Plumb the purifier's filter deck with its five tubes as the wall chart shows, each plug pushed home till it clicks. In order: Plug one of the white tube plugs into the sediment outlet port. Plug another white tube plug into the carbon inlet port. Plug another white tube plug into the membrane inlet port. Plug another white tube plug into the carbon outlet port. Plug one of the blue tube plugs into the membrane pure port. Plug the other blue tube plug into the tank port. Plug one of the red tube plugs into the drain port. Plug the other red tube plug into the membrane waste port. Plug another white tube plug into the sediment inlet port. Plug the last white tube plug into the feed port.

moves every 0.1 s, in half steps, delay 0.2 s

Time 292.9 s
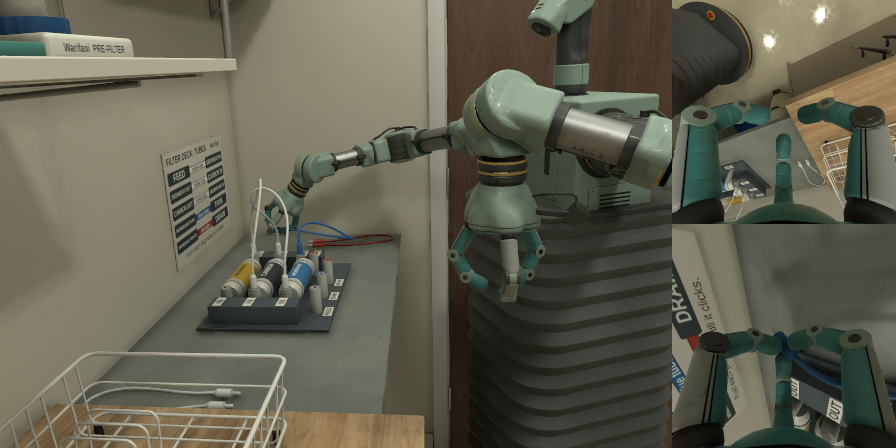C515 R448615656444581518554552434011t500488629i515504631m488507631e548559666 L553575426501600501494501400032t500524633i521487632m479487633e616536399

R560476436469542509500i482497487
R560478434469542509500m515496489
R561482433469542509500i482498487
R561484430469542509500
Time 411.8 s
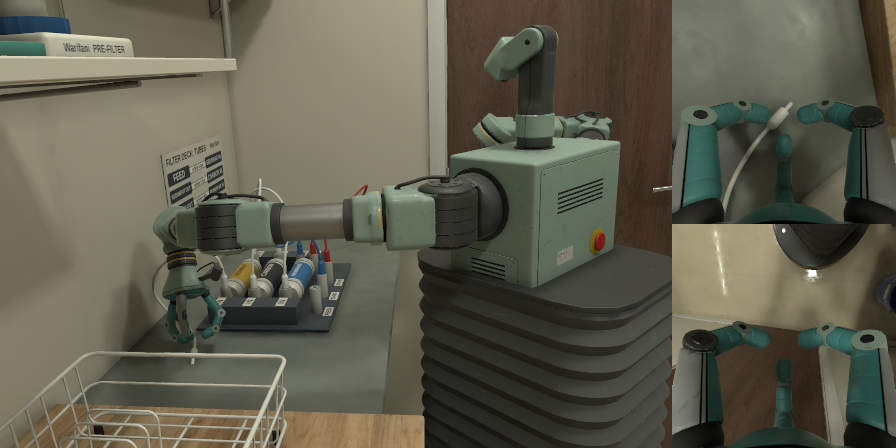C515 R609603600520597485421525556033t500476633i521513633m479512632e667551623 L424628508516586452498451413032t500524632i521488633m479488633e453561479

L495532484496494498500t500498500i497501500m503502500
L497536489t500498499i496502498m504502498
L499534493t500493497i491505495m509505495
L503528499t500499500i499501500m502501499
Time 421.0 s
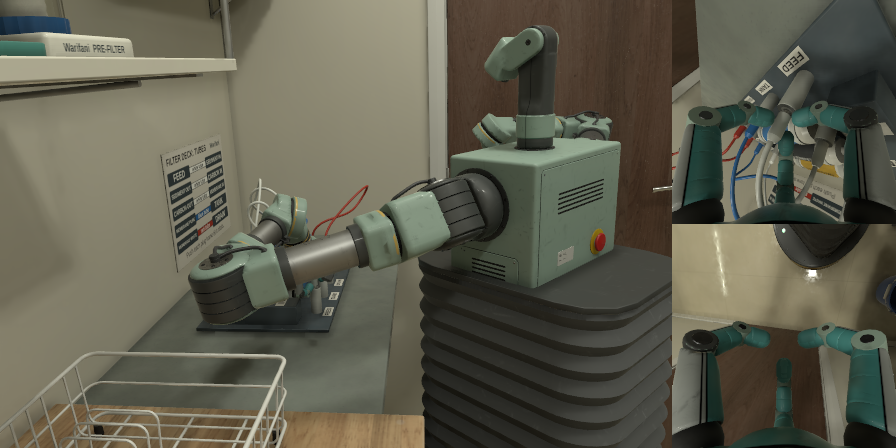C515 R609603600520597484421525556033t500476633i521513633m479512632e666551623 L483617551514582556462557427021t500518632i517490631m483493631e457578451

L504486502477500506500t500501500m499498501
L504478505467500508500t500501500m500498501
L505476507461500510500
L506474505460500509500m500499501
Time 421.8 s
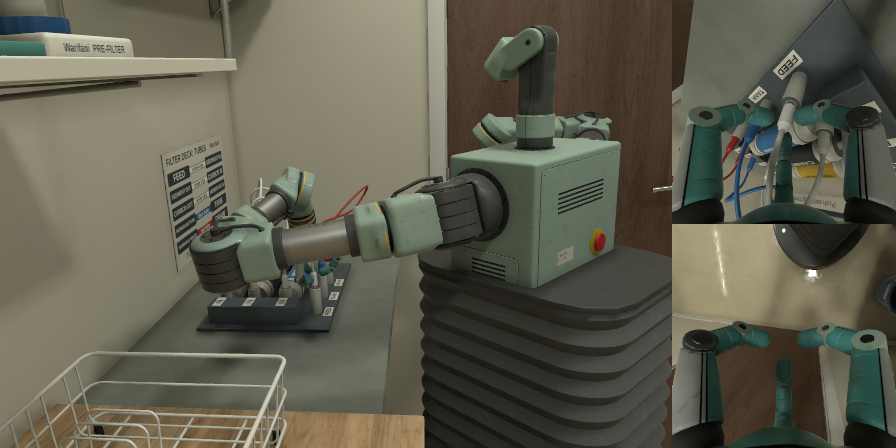C515 R609603600520597484421525556033t500476633i521513633m479512632e666551623 L484613552508595532459532414024t500520632i517489632m483490633e454572467

Lt500496500i497502500m504502500
Lt500490500i492505500m507504500
Lt500499499i498501499m502501499
Lt500496497i494504496m507504495
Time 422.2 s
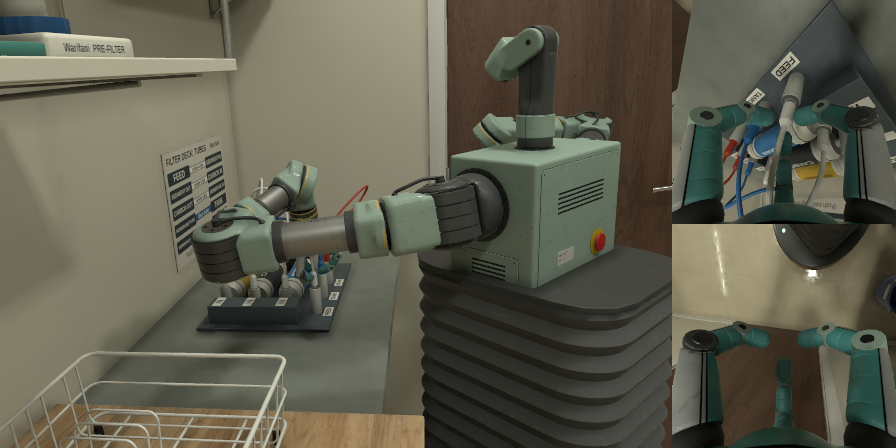C515 R609603600520597485421525556033t500476633i521513633m479512632e667551623 L484613552506596527459527413020t500518632i516490632m484491633e453569472

Lt500497500i496503500m504502500
Lt500497502i498502502m503501502
Lt500502502i502499502m498499502
Lt500496497i494503496m506503496
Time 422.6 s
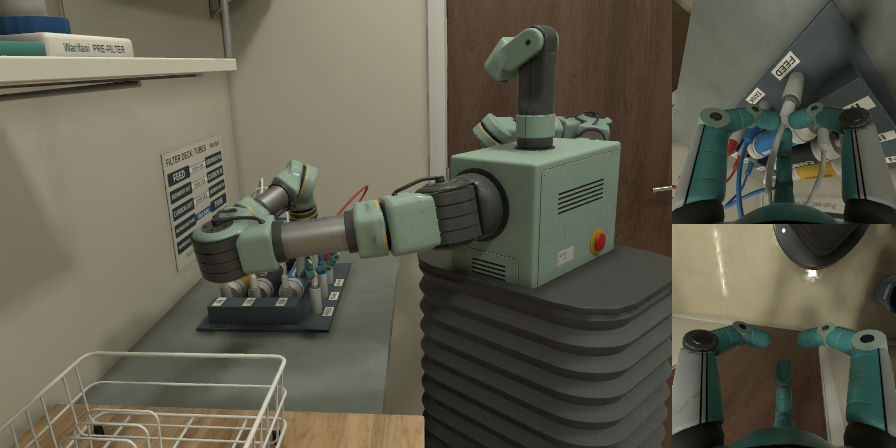C515 R609603600520597484421525556033t500476633i521513633m479512632e667551623 L484612552506596527459527413009t500514632i510494631m490494631e453569472

Lt500494496i493504495m508504495
Li492505495m508504495
Lt500493496m509505494
Li491505494
Lt500492495i490506493m510506493
Lm511506493
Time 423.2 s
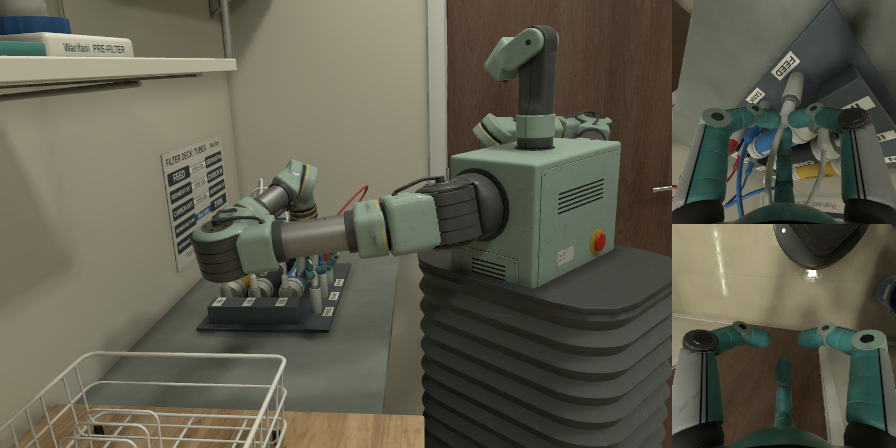C515 R609603600520597484421525556033t500476633i521513633m479512632e667551623 L484612552506596527459527413009t500513633i511494632m490494632e453569472

Lt500491495i489507492m511506492
Lt500491494i488507491m512507491
Lt500490493i487507490m513507490
Li486508490
L501508498t500489493i486508489m514508489
L501516498t500489492i485509488m515508488
L501522498t500488492m515509488
L501526498
L501526498
L501526498
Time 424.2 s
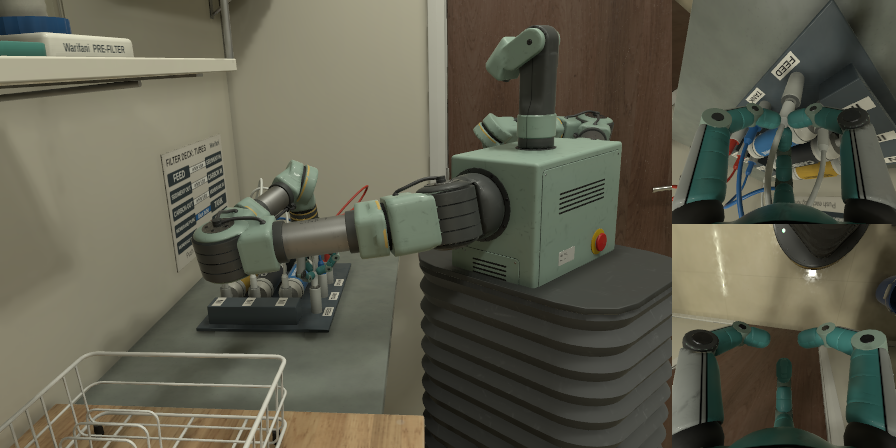C515 R610603600520597485421525556033t500476633i521513633m479512632e667551623 L484613552506596528459528413009t500513632i511494632m489494632e453570472

hold
L503518499
L501520498
L501522498
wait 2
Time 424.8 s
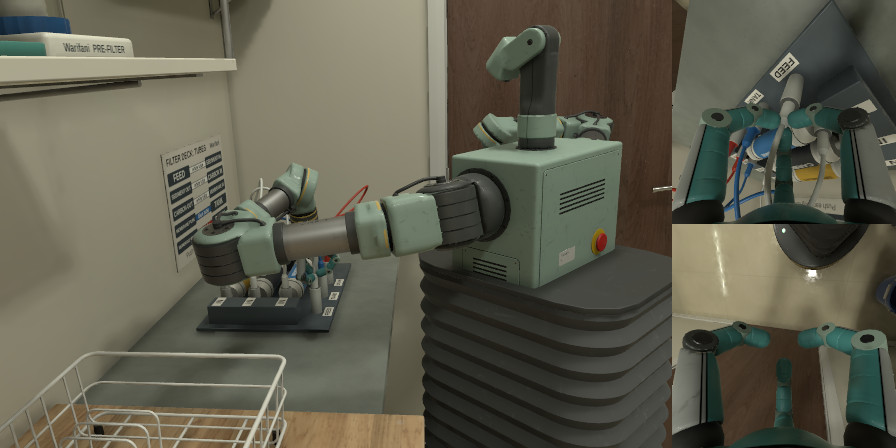C515 R610603600520597485421525556033t500476633i521513633m479512632e666551623 L484614552506596528459528413009t500513632i511493632m489494632e453571471

L501522498496500498500
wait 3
L502508496t500490494i486508490m514508490
L503498495t500496497i493504495m507504495
L503494495t500508500i506497500m494497500
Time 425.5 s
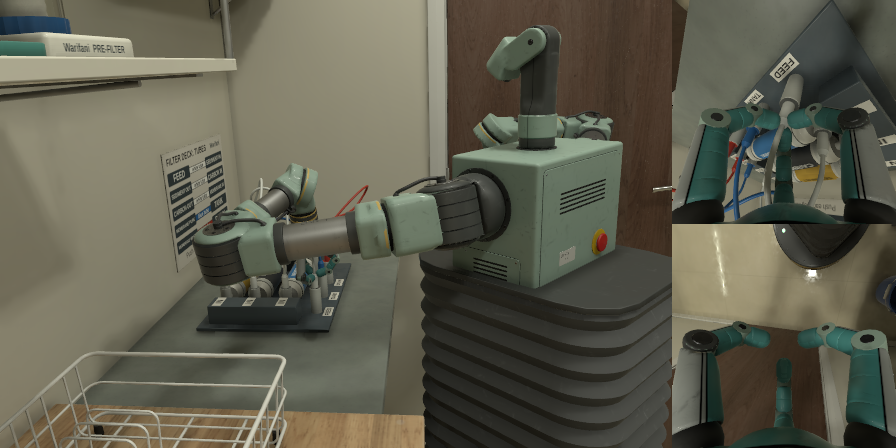C515 R610603600520597485421525556033t500476633i521513633m479512632e666552623 L484614551506596528459528413009t500513632i511493632m489493632e453571472

Lt500511501i510495501m490494501
L502492496t500512501i512493501m488493501
L502492496t500506500i507496501m490494501
Lt500502500m493496501
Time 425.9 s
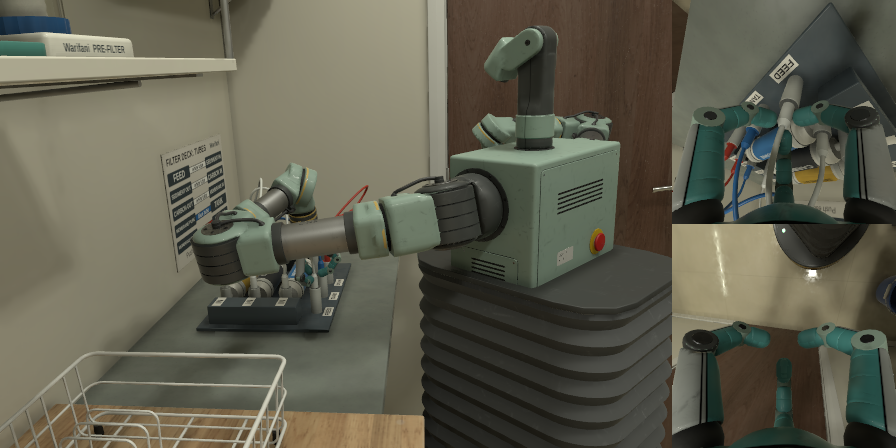C515 R609603600520597484421525556033t500476633i521513633m479512632e666551623 L484614551507596526459527413023t500521632i517490632m484490632e453570472

hold
L500498496504500500500
L498496490510500498500m499499500
L496494478517500497500m500499500
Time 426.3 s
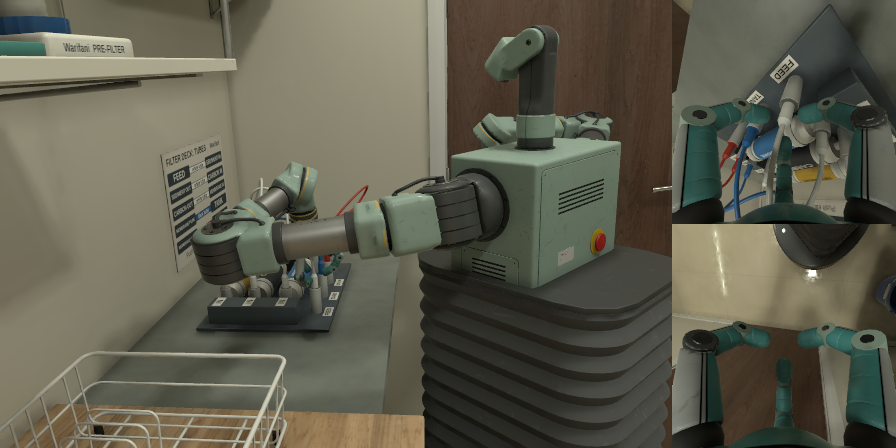C515 R609603600520597485421525556033t500476633i521513633m479512632e667551623 L484614551507596527459527413035t500525633i521488632m476486633e453570472

L492488467525500495500m501500500
L490478454530500493500m502501500
L488466444533500492500m502501500
L487450437533500492500m502501500
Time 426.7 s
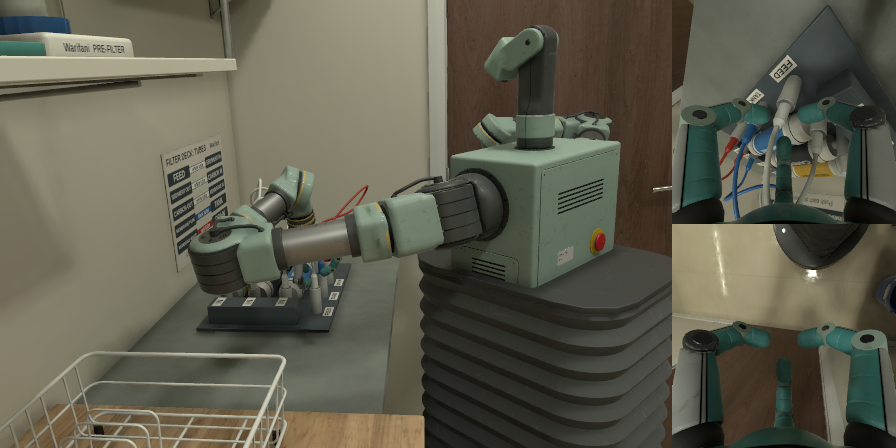C515 R609603600520597484421525556033t500476633i521513633m479512632e667551623 L483613548509593535460536416035t500525633i521488632m476486633e454571465

L488436440528500494500m502501500
L490426450522500496500
L492424462515500497500
L496442478
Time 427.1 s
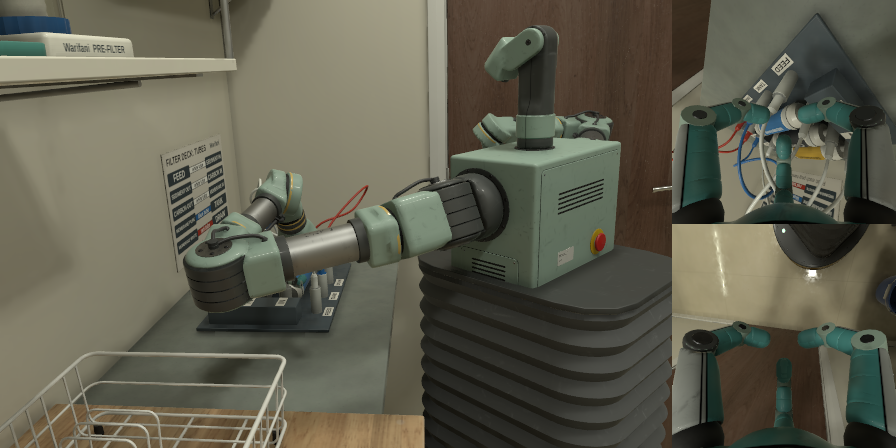C515 R609603600520597484421525556033t500476633i521513633m479512632e667551623 L481605540512586550462551423034t500525633i521488632m478487633e457570445

hold
hold
hold
hold
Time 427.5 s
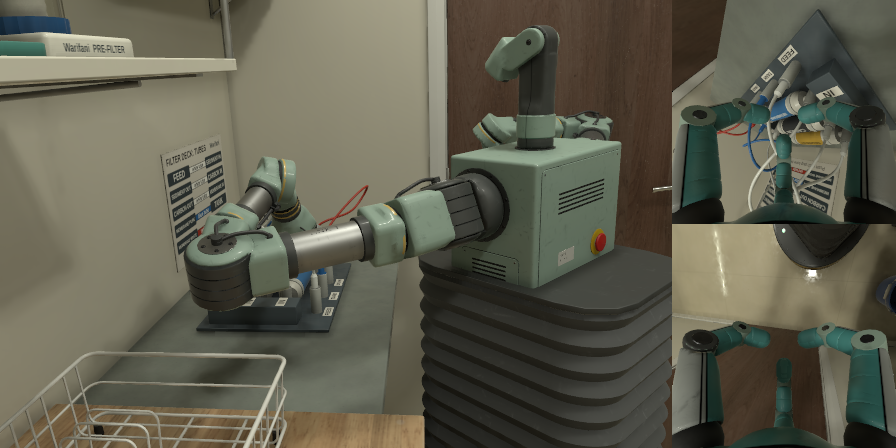C515 R609603600520597484421525556033t500476633i521513633m479512632e666551623 L480597536513583555462555426033t500525633i521488632m479488633e459566438

hold
L504496484496500500500
L506496471492500503500
L507496452485500503500
L508496437480500503500
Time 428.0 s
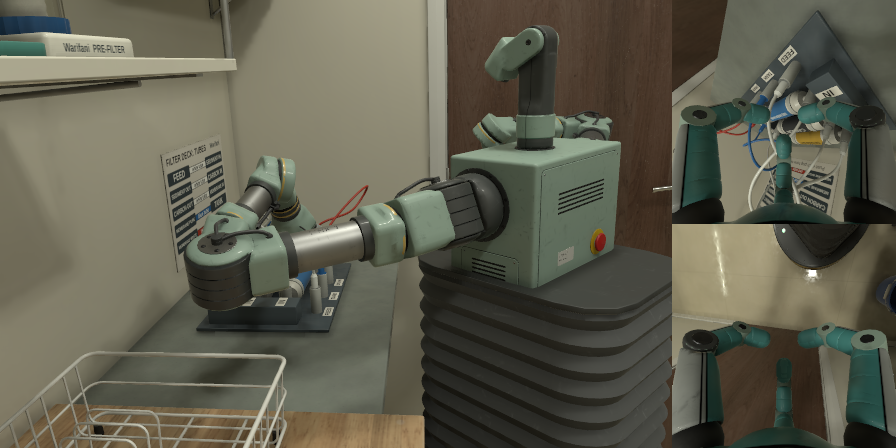C515 R609603600520597484421525556033t500476633i521513633m479512632e666551623 L480597535513583554462554425033t500525633i521488632m479488633e460566437

L508496423477500506500
L508496414474500507500
L509498412472500506500
L508496414472500506500
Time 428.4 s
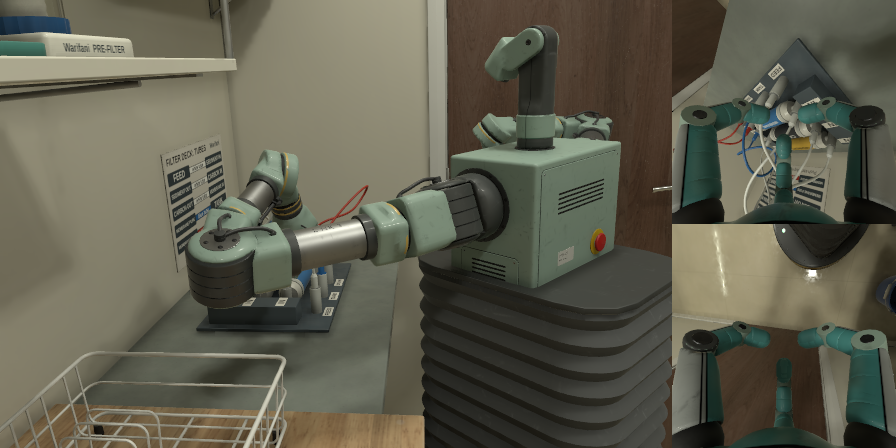C515 R609603600520597484421525556033t500476633i521513633m479512632e666551623 L481596524510589544461544419033t500525633i521488632m479488633e462562432

L508498423475500505500
L507496434479500505500
L505498455
hold
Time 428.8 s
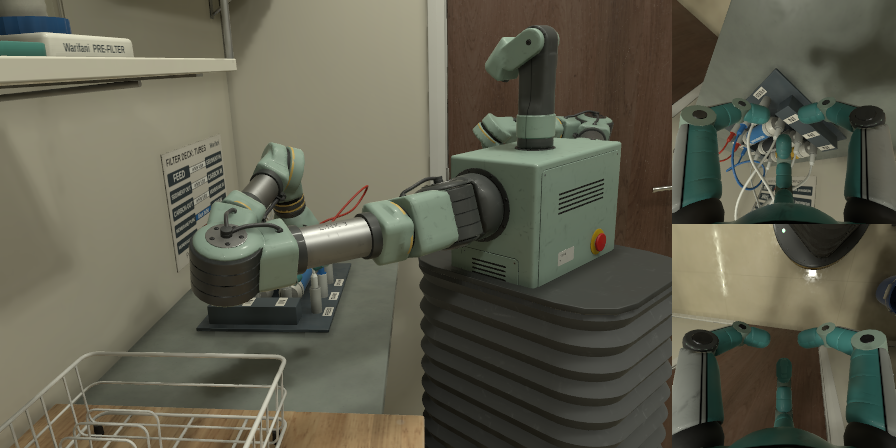C515 R609603600520597484421525556033t500476633i521513633m479512632e666551623 L481596513508594532460533414033t500525633i521488632m479488633e464560428

L503498490496500500500
hold
hold
hold
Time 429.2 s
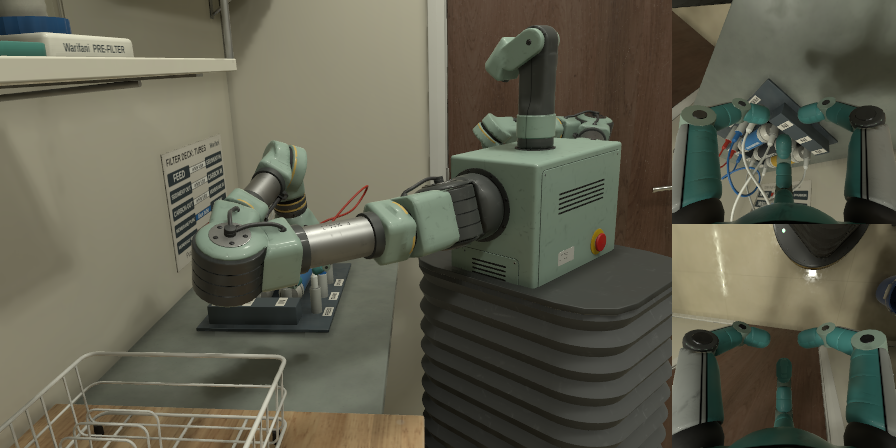C515 R609603600520597485421525556033t500476633i521513633m479512632e666551623 L482597508507596528459528413033t500525633i521488632m479488633e465559425

hold
hold
hold
L501498498
